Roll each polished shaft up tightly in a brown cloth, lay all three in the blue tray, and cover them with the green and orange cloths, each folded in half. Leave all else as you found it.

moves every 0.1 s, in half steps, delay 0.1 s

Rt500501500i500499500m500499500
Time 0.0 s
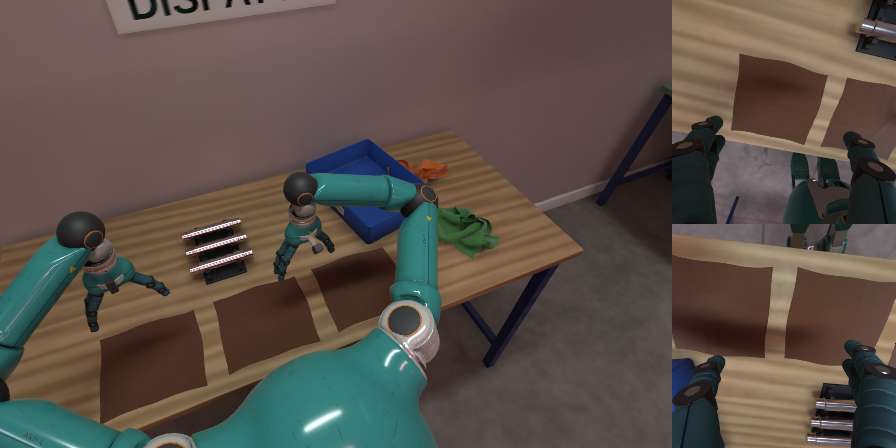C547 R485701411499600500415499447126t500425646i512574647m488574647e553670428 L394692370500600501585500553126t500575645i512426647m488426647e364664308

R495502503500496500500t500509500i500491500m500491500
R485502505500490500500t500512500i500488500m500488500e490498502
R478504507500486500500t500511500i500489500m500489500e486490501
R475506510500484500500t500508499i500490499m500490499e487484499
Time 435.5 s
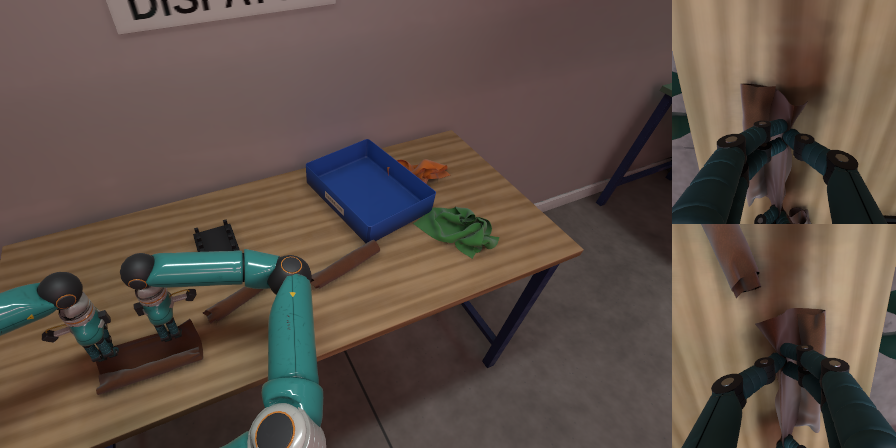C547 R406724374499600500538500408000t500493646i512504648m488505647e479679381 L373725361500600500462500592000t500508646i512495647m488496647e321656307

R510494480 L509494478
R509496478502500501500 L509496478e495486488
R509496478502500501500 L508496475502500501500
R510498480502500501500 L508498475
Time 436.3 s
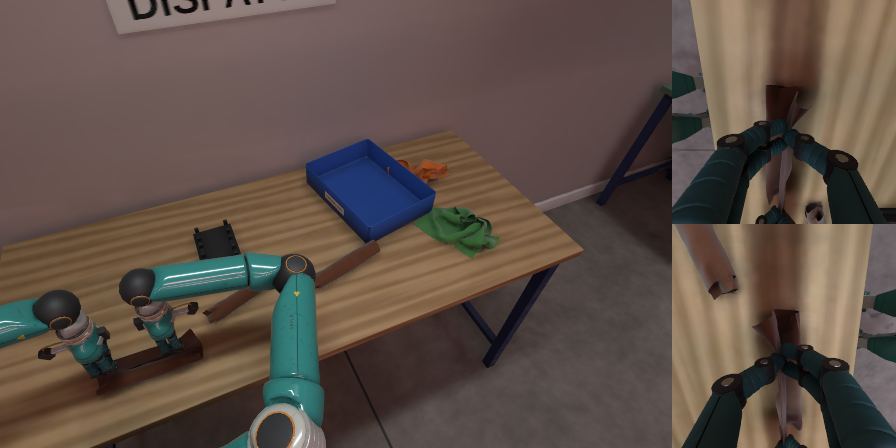C547 R409723365498600504538505408000t500493646i512504648m488505647e482679381 L377724351499600504462496592000t500508646i512495647m488496647e320652303

R509506484504500501500 L507504483506500502500
R508506485505500504500 L506506484
R506506487505500504500 L503508487503500503500
R504506490 L504508490503500503500
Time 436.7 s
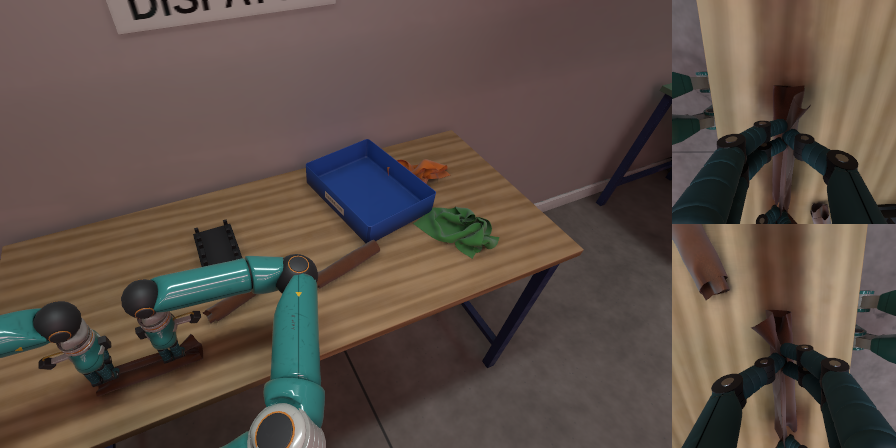C547 R411724362496600508538509408000t500493646i512504648m488505647e483679381 L379725348497600507462492592000t500508646i512495647m488496647e319651303

R504506493503500500500 L502504491504500501500
R502504494 L501502496
hold
hold
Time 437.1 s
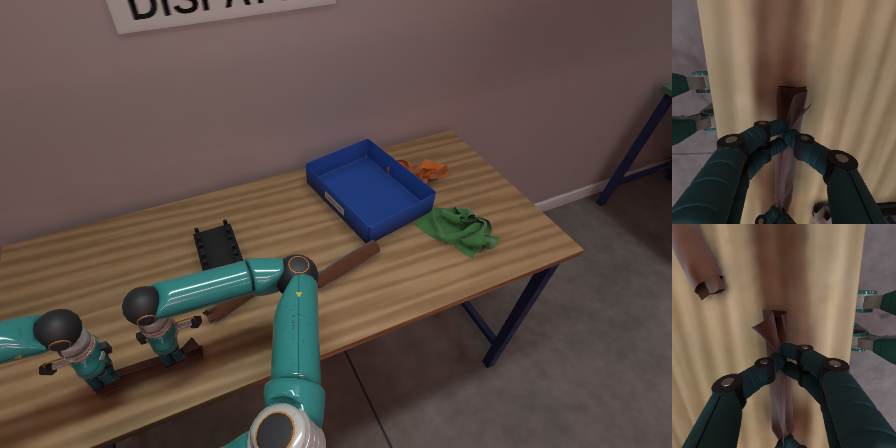C547 R411725361496599509538510408000t500493646i512504648m488505647e483679381 L379726347496599509462490592000t500508646i512495647m488496647e319651302

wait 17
R501502498502500501500 L500502497502500501500
R503502497 L502504494
R505504494504500501500 L504504493504500501500
R504506493504500501500 L501504493506500502500
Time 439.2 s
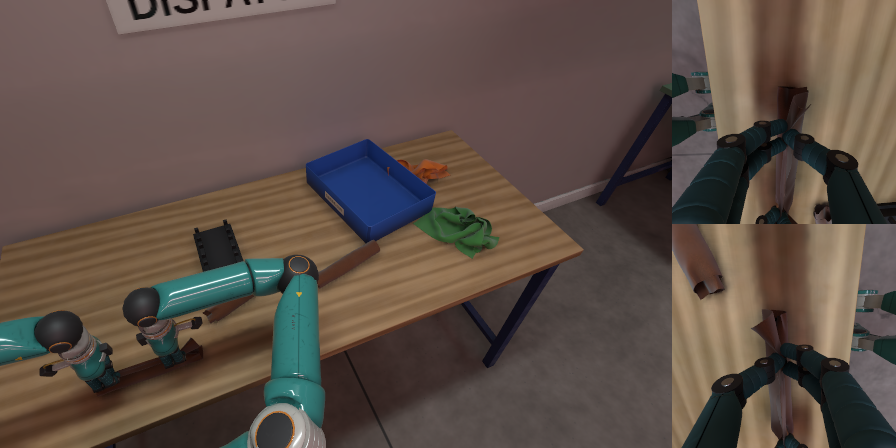C547 R411725360495599510538511408000t500493646i512504648m488505647e483679381 L379726346496599510462489592000t500508646i512495647m488496647e319651302

R502506491506500502500 L502506491506500502500
R504506493506500502500 L502508491506498502500
R505508491506500502500 L504510490506500502500
R505510491506500502500 L504510490507500504500
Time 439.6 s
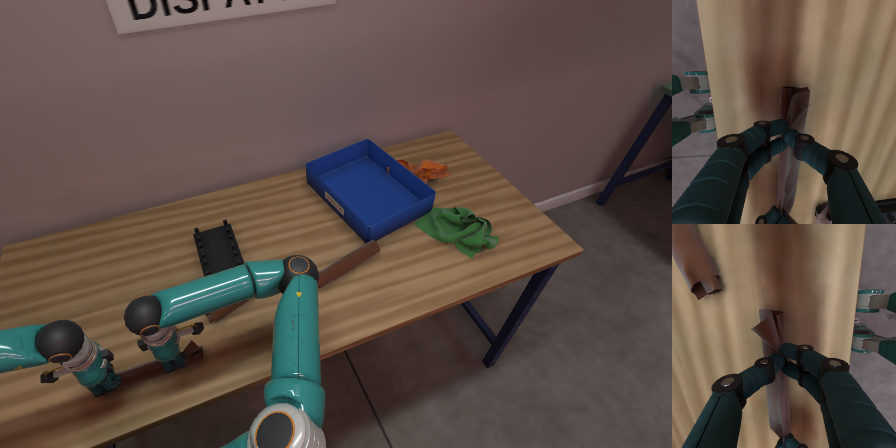C547 R412727359494599514538515409000t500493646i512504648m488505647e483680381 L380727345494599514462485591000t500508646i512495647m488496647e319651302

R505512488507500504500 L504512490507500504500
R504512490507500504500 L502512491506500502500
R505512491506500502500 L502514491504500501500
R504514493 L502516491504500501500
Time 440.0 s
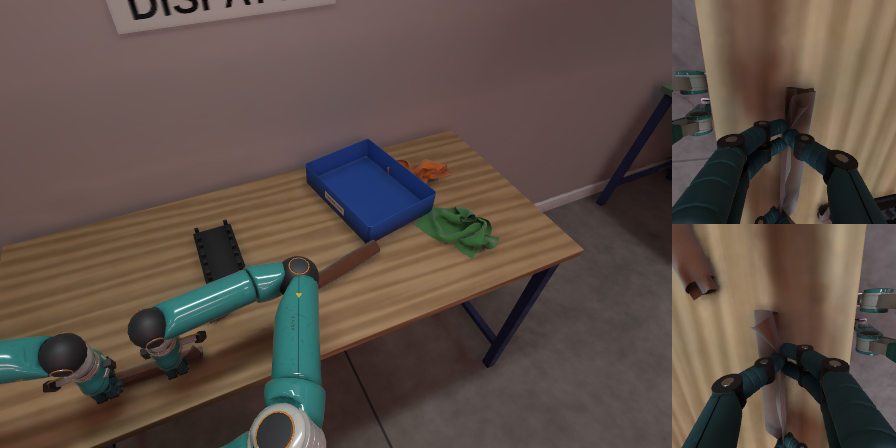C547 R413729357492598519538521410000t500493646i512504648m488505647e483681381 L381730343492598519463479590000t500508646i512495647m488496647e319651302

R502516494503500500500 L502518494
R502518494 L502518494502500501500
R504516493 L502516491e506498505
R504510493 L502512491e505500504
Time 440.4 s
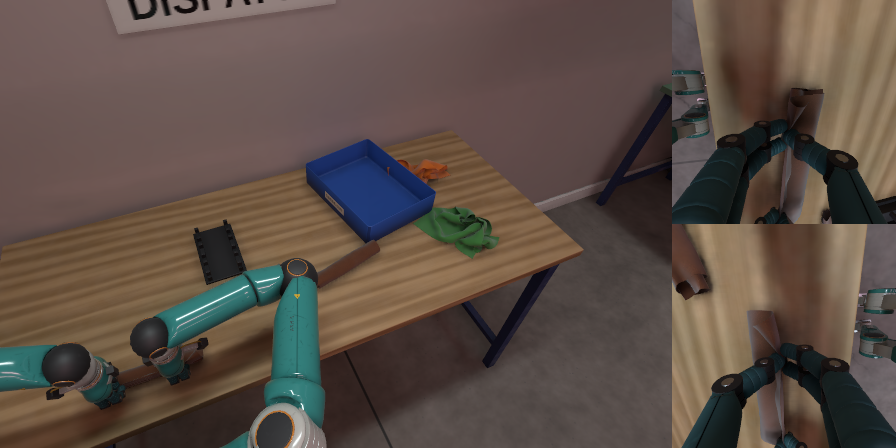C547 R413733355491597521537523410000t500493646i512504648m488505647e482683381 L381734341491597521463477590000t500508646i512495647m488496647e320653304

R505506491 L504506493e503500503
R505506491 L502506491
R504502493497500500500 L502502491497500500500
R504500493 L502500491
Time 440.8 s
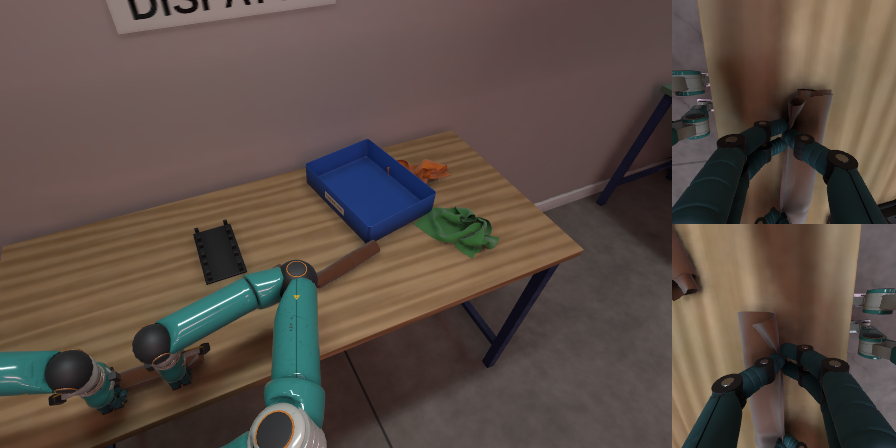C547 R414734353491597521537523410000t500493646i512504648m488505647e482684381 L382735339491597521463477590000t500508646i512495647m488496647e320653304

hold
R501500498
hold
hold
